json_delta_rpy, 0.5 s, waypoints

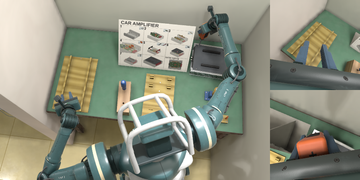R 593 -551 207, 37 5 -93, 13 -99 0, 42. L 453 287 282, 81 -1 -58, -1 -100 0, 30. Base. Camera -93 105 1539, 34 -11 -93, -35 -94 -2

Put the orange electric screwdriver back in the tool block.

{"right": {"position": {"x": 0.0, "y": 0.0, "z": 12.0}, "rotation": {"roll": 0.1, "pitch": 0.1, "yaw": 0.5}, "grip": 0.29}, "left": {"position": {"x": -0.9, "y": 0.4, "z": 0.5}}, "base": {"forward": 0.0, "left": 0.1, "turn_left": 0.0}}
